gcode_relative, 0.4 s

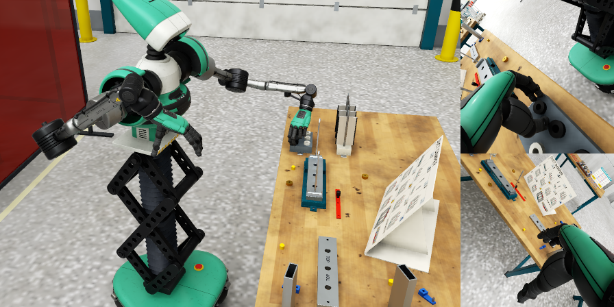R 312 -430 382, -2 0 -100, 82 57 -2, 96, tips 15 -12 123, 21 106 124, 4 106 125, -13 107 122, -28 104 102. L 447 396 46, -1 0 -100, 13 99 -1, 36, tips 15 -21 124, 24 -72 125, 6 -72 125, -10 -40 66, -21 -39 59. Base. Camera 883 -1440 1012, -33 81 -49, 93 38 0

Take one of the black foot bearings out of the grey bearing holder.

T2 G91 G1 X0.0 Y0.0 Z0.0 A0.0 B0.0 C0.0 S27.3
T2 M100 (thumb) 0.6 -4.1 -0.2
T2 M100 (index) 0.0 4.7 -0.1
T2 M100 (middle) 0.0 4.2 0.4
